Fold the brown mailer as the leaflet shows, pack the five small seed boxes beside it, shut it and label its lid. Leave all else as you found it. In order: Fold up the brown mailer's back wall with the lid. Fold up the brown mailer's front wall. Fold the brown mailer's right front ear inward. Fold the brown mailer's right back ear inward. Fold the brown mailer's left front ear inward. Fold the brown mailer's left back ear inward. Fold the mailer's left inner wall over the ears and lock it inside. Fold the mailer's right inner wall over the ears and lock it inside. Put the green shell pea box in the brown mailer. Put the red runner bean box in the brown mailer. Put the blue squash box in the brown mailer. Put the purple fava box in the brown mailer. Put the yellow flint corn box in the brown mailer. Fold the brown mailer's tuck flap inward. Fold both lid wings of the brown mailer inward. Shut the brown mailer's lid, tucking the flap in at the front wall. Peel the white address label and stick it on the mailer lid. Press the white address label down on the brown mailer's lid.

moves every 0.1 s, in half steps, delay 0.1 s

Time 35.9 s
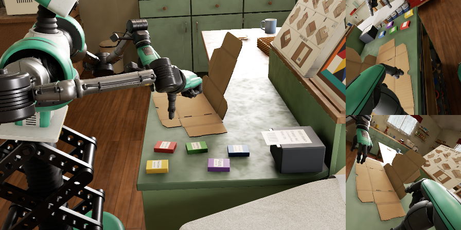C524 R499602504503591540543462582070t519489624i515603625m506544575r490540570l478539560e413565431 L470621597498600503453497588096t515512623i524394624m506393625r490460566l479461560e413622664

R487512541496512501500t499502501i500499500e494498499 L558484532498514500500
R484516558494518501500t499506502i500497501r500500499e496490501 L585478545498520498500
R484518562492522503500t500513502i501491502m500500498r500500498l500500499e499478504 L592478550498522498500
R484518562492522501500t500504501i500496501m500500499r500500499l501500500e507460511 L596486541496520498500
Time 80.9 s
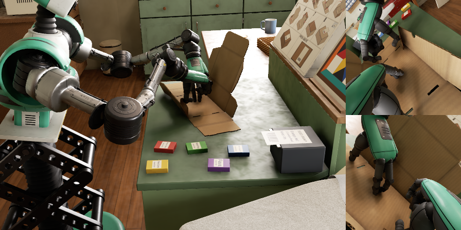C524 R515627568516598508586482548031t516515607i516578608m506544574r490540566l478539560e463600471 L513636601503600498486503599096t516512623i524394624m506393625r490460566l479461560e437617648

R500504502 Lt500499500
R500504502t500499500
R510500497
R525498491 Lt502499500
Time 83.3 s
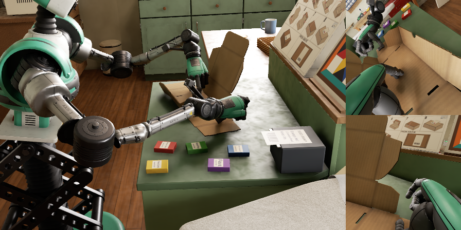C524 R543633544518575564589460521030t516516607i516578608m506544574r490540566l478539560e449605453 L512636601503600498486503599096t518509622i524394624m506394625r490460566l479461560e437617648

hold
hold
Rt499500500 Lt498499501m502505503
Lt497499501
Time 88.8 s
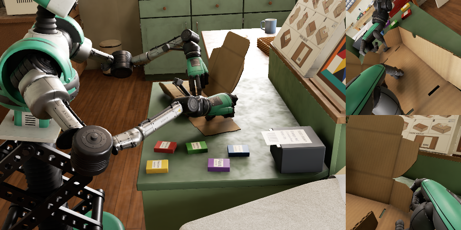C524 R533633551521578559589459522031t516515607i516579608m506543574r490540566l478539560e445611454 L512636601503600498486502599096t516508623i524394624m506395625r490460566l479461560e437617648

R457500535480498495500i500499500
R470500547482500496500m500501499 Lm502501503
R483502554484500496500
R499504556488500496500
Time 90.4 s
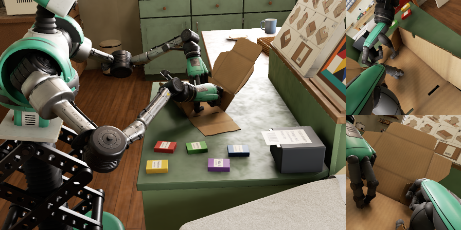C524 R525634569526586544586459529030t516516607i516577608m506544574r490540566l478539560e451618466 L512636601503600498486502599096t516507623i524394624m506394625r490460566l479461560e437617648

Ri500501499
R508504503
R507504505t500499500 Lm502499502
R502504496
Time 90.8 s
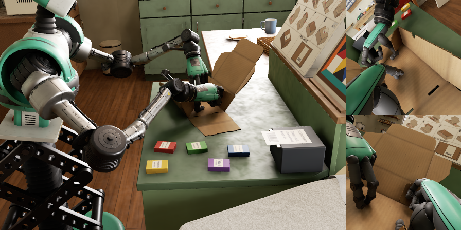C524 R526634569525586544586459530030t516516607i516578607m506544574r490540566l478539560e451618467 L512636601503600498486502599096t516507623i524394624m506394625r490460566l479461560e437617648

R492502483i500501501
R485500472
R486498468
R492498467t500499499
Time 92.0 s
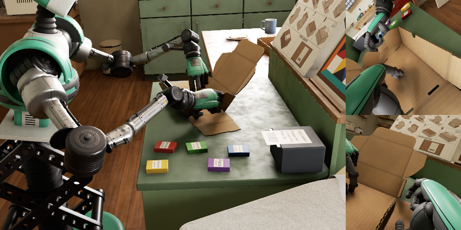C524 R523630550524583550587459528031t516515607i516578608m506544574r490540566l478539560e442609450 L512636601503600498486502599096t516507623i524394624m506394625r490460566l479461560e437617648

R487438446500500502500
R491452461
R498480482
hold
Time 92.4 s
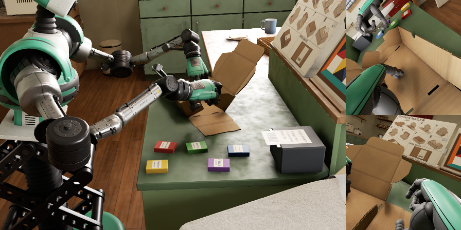C524 R520618539524583550587459527030t516516607i516578608m506544574r490540566l478539560e436599442 L512636601503600498486502599096t515507623i524394624m506394625r490460566l479461560e437617648

hold
Lm501499502
R504502501
R506502499
hold
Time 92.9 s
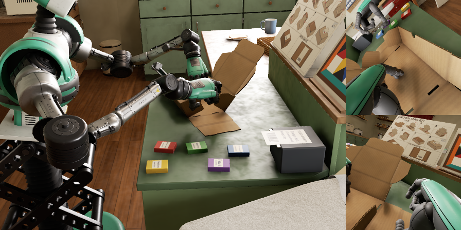C524 R520618539524584550587459528030t516516607i516578608m506544574r490540566l478539560e436598441 L512636601503600498486502599096t515507623i524394624m506394625r490460566l479461560e437617648

R506502499 Lt500501500
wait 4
Lm502499503
hold
hold
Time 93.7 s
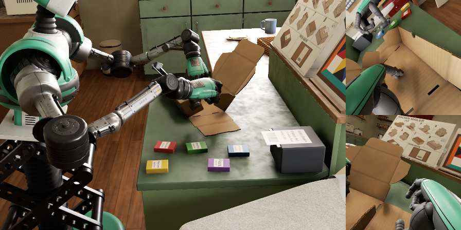C524 R521618539524584550587459528030t516516607i516578608m506544574r490540566l478539560e436598441 L512636601503600498486502599096t516508623i524394624m506393625r490460566l479461560e437617648

Lm501499502
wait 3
Lt501500500
Lm501499501
hold
hold
L498536500511506507500
L500536500511508507500
L502536500511510505500
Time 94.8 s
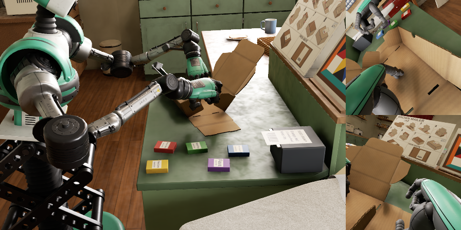C524 R521618539524584550587459528030t516516607i516578608m506544574r490540566l478539560e436598441 L512636602503600498487502599096t516508623i524394624m506393625r490460566l479461560e437617648

L502536500511512505500t499500500
L502536500511514506500t497500500
L502536500511514507500
L502536500511514506500t496500500m503500502
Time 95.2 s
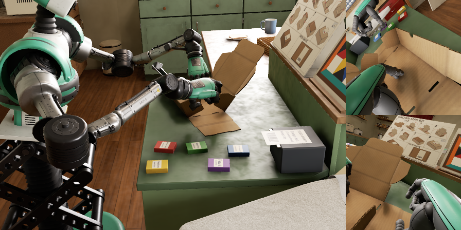C524 R521618539524584550587459528030t516516607i516578608m506544574r490540566l478539560e436598441 L513636602503600498494502600096t519508623i524394624m505393625r490460566l479461560e439616647

L502534500511512506500t496499500
L502534500511512506500
L502534500511512506500t496499500
L500534498511510505500m504501502
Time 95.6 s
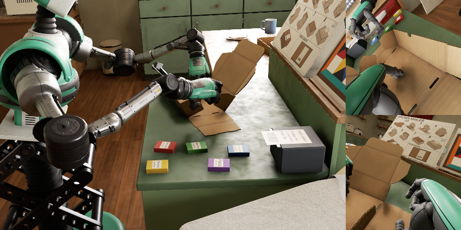C524 R521618539524584550587459528030t516516607i516578608m506544574r490540566l478539560e436598441 L514636602503600498501502600096t517509623i524394624m505393625r490460566l479461560e441614646

L498534498511508505500
L498534500
hold
Lm504502502
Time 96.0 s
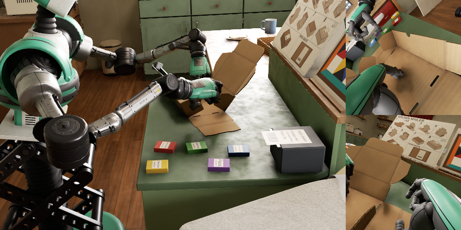C524 R521618539524584550587459528030t516516607i516578608m506544574r490540566l478539560e436598441 L515636602503600497504503600096t515509623i524394624m505393625r490460566l479461560e442613645

Lm505502502
hold
Lt499499500
Lm505503502
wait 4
Lm505504502
hold
hold
Lm505504503
Lt499498500
Lm505505503
hold
hold
L494534499
hold
Lm505506503
Lt500499501
hold
hold
hold
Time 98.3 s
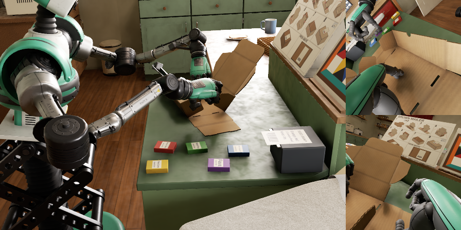C524 R521618539523584550587459528030t516516607i516578608m506544574r490540566l478539560e436598441 L515636602503600497504503600096t515509623i524394624m506393625r490460566l479461560e442613645

hold
Rt500499502i500502503m500500502
Rt501494510i501509512m499502516 Lt500499500
Rt501484515i502519516m498515536
Rt500477512i506522511m499547545
Rt499481506i506515504m501557532
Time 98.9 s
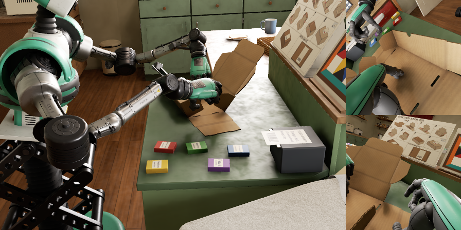C524 R521618539523584550587459528045t517508618i516590621m505546594r490540566l478539560e436598441 L515636602503600497504503600096t515509623i524394624m506393625r490460566l479461560e442613645

Rt501489501i505506500m502543511
Rt499495499m502520500 Lt501499500
hold
hold
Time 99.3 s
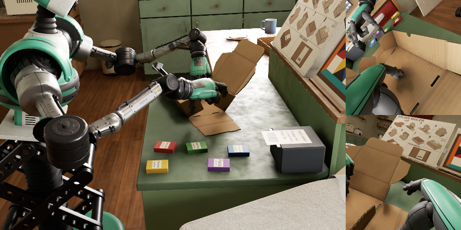C524 R521618539523584550587459528096t517489623i523605624m506604625r490540566l478539560e436598441 L515636602503600497504503600096t515509623i524394624m506393625r490460566l479461560e442613645

Rm500501500
R502502502t500503501i500498501m500497500
R493496519489498507500t500501501i500500501m500499501 Lm504506502
R480490542476494515500t500502501i500498501m500498500
R473486557469490520500i500499500
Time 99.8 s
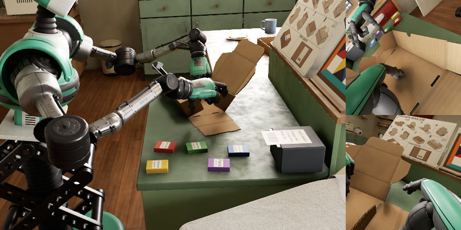C524 R520618540522585547588461529096t515489623i523605625m507604625r490540566l478539560e438598442 L515636602503600497504503600096t515509622i524394624m506394625r490460566l479461560e442613645

R470488559467488520500i500499500
R470488559467488520500t500501500
R470488559467490520500t500501500m500499500
R470486559465490520500t500501500i501503499e571476578
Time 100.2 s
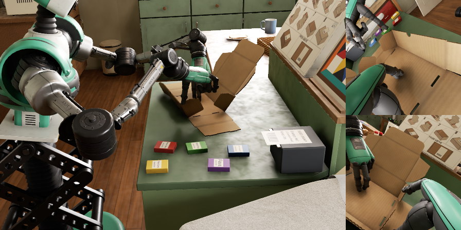C524 R513615551506596528589482542096t515490624i523599626m507603625r490540566l478539560e451599453 L515636602503600497504502600096t515510622i524394624m506394625r490460566l479461560e442613645

R468488558465488520500t500502501m500498501e566468583
R470494559467488520500m500498500
R471504557467490520500
R478528544474492515500t500503501i500504499
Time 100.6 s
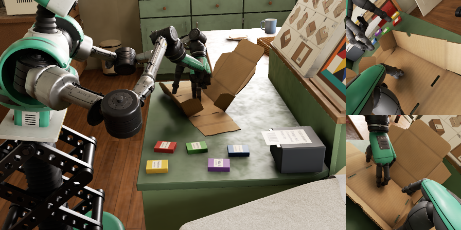C524 R505613562491600504586506551093t515492624i524599626m507601625r490540566l478539560e465594471 L515636602503600497504502600096t515510622i524394624m506394625r490460566l479461560e442613645

R486556528483496510500t500510502i500501500m500496501r500500498l501500498 Lm504505503
R494574513493498505500t499500500i500501499m499500500r500499500l501500500
R499574506t500504501i500499500m500496500r500500499l500500499 L494534501511504505500
R502562500t500495498i500502499m500502499r500500501l500500501
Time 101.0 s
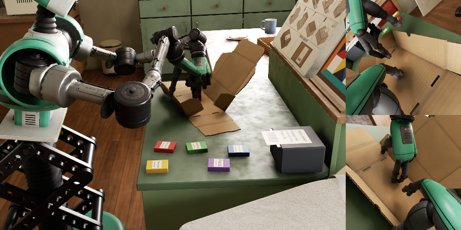C524 R501622568483598489583520552086t515498626i524600626m506599626r490540565l479539559e469595481 L515636602503600497504503600096t516509622i524394624m506393625r490460566l479461560e442613645

R502546498500500500500i500500499m500501500
R504530501498500502500t500499500i500499500m500498500 Lm505505503
R506520501498500504500t499500500m500497500
R508516501495500509500t500505501i500498501
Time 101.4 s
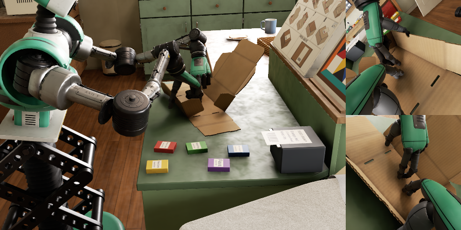C524 R501632568483598489583520552090t515494624i524600625m506598625r490540566l479539560e467599480 L515636602503600497505503600096t515509622i524394624m506393625r490460566l479461560e442613645

R510514499492500515500t500520502i500490502m500491501r500500498l500500498
R514514500488500519500t501536500i499482502m500484500r500500497
R514514500487500521500t502542495i498478501m500480498r500500497l501500497e513488528
R512516498485500520500r500500497
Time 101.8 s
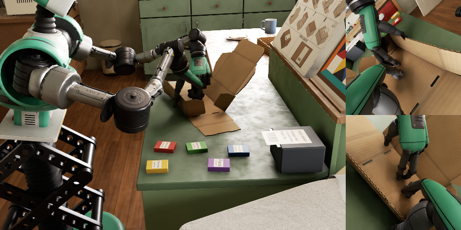C524 R503631569478597487582526552063t515514627i525595627m506588625r490540564l479539558e469598483 L515636602503600497504503600096t515509622i524394624m506394625r490460566l479461560e442613645

R511518495485502520500t502528488i498468496m499478495l501500498
R514518498485502520500t501520492i499476497m500487498
R520512501488500519500t499503497i500491497m500499501r500500502l500500501 L498536502t500501501m507505503
R522510501498500504500t497483501i501516501m501519504r500501504 Lt500502500
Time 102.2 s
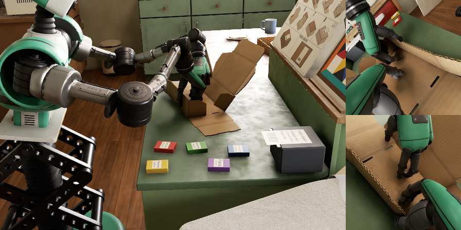C524 R503632568468593480578538549020t518530623i522566624m506563621r490540561l479539556e470596488 L515636602503600497504503600096t516509623i524394624m505394626r490460566l479461560e442613645

R516510500505500491500t497479501i501520501m500521503l500500502 Lm507504502
R510510497507502489500t496482501i501517501r500500502l500500502 Lt499502499
Rt497488500i501517501m500512502 Lm507505502
R506512499500500502500t499498500i501517501m500511502l500500502 Lt499500500
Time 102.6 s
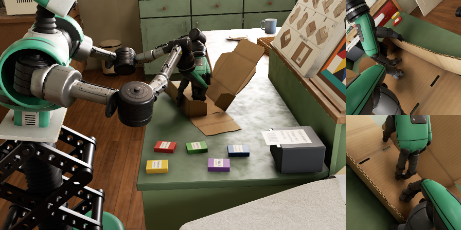C524 R505632568472594482580534550053t515509624i523574624m506578624r490541565l479539558e470597487 L515636602503600497504503600096t516510623i524394624m506394626r490460566l479461560e442613645

Rt500503500i501519500m500512502l500500501 Lt499499500
Rt501504500i501520500m500513502 Lt499498501
Ri502521499m500513501 Lt499497501
Ri502521499m501513501 Lm507504502
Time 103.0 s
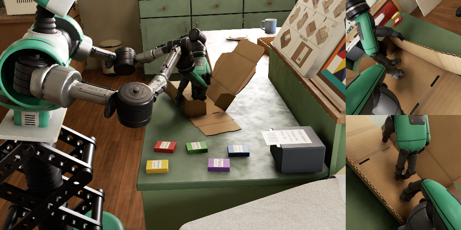C524 R505631568472594483580533550058t515507624i523579625m506582624r490540566l479539560e470597486 L515636602503600497504503600096t516510623i524394624m506394626r490460566l479461560e442613645

Rt500501500i502521499m501513502
Ri502520499
Ri502520498
Ri502520498 Lt500498500
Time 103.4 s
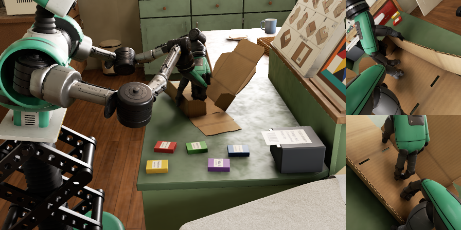C524 R505631568473595483580532550061t515508624i523583625m506585625r490540566l479539560e470596486 L515636602503600497504503600096t515509623i524394624m506394625r490460566l479461560e442613645

hold
R506520501i502519498m501511501
Lt500499500m507504501
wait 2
Ri502519497m500510501 Lm507505502
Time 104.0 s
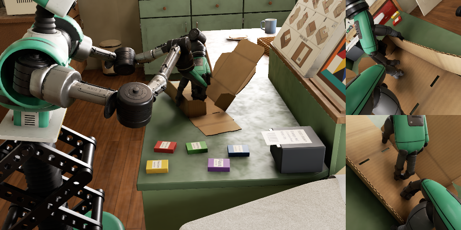C524 R505631568473595483580532551063t515508624i524585626m506586625r490540566l479539560e470596486 L515636602503600498504502600096t515509623i524394624m506393625r490460566l479461560e442613645

hold
Lm506505503
hold
Ri502517498m500509501
Ri502516498 Lt501498500
Lm505505503
hold
Ri502515499m501509501 L498534502t501499501
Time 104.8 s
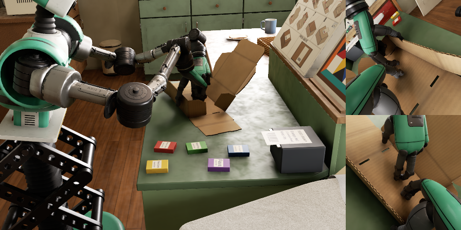C524 R505631568473595483580532551064t515508624i524587625m506586625r490540566l479539560e470596486 L515636602503600497504502600096t515509622i524394624m507393625r490460566l479461560e442613645

R506524501 L498508502m505506503
R506530501 L498474502
R504532501i502515498m500508501 L498440504510500503500t500502500m503505502
R502532498 L497416506506494501500t499503500m499499499
L489430511502482500500t499503500m498496498
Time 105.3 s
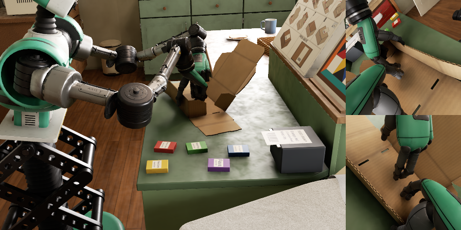C524 R505631568474595484580531551062t515508624i524585626m506586625r490540566l479539560e470597486 L514629602501600501505499600096t516509623i524394624m512398628r490460566l479461560e444611645

L482454516500472500500m495496498
Ri502517498 L477476521498464500500
L475486521498462500500
L475494519496462499500
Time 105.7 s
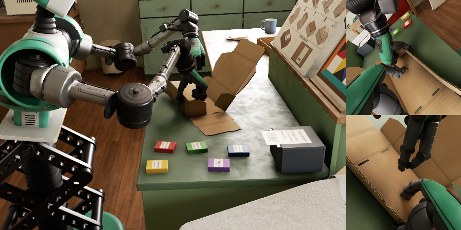C524 R505631568474595484581530551062t515508624i524585625m506585625r490540566l479539560e470597486 L509617605502600502487499599096t515512623i524394624m507394626r490460566l479461560e441610650

L477496519496464499500
Ri502518498 L477496519498464500500
Rt500501501 L475496519498462500500
L475496519496462499500
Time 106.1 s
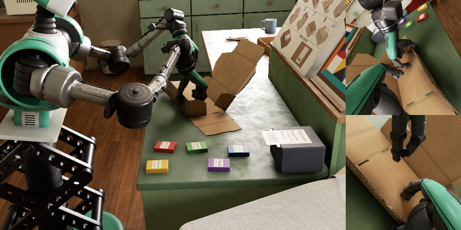C524 R505631568474595484580530551062t515508624i524585625m506585625r490540566l479539560e470597486 L503615608503600501460500592096t515512623i524394624m506394626r490460566l479461560e432614657

Rm501510501 L477496521496462499500
Ri502519498 L477496519498464500500
Ri501506501m500503501 L477496519498464500500
Rt501508499i500497500m500496500r500500498l500501498 L477496519496462499500
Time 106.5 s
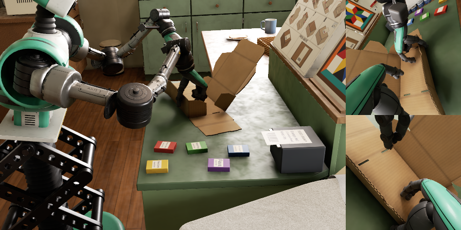C524 R505631568474595484581530551062t515508625i524585625m506585625r490540566l479539560e470597486 L497613612504600500437503577096t515512623i524394624m506394626r490460566l479461560e424617662

Rt501516499i500492500m500492499r500500497l501500497 L477496519496462499500
Rt501515499i499492500m500493499l501501497 L475496519498464500500
Rt500508500i500496501m500498500r500500497l501501497 L474494517498464500500
Rt500502500i500499500m500503500r500500497 L474494517498462500500
